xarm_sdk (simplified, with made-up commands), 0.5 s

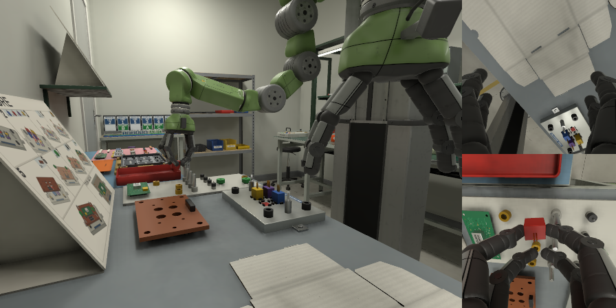R 510 -205 80, 10 10 -99, -99 -3 -10, 20, tips 18 -23 145, 18 13 146, -18 10 147, -18 -9 147. L 404 397 174, 0 0 -100, 83 -56 0, 126, tips 18 74 147, 18 -74 147, -18 -74 147, -18 74 147. Base. Camera 661 585 228, -38 -91 -16, -92 39 -1
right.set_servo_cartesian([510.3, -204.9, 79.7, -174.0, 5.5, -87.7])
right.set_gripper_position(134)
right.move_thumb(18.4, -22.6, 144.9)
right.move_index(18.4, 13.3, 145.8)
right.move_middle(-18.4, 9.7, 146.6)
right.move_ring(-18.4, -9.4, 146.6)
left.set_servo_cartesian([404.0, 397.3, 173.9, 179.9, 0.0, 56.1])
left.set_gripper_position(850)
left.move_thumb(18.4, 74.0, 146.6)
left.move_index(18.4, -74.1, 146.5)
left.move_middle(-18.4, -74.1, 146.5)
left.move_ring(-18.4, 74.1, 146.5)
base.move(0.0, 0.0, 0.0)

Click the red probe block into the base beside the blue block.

right.set_servo_cartesian([471.0, -96.2, 99.4, -173.0, 5.7, -118.0])
right.set_gripper_position(33)
right.move_thumb(18.4, -3.8, 137.2)
right.move_index(18.4, -10.5, 135.4)
right.move_middle(-18.4, 10.0, 146.6)
right.move_ring(-18.4, -9.3, 146.7)
left.set_servo_cartesian([403.7, 397.8, 173.8, 179.8, 0.0, 56.1])
base.move(0.1, 0.0, 0.0)
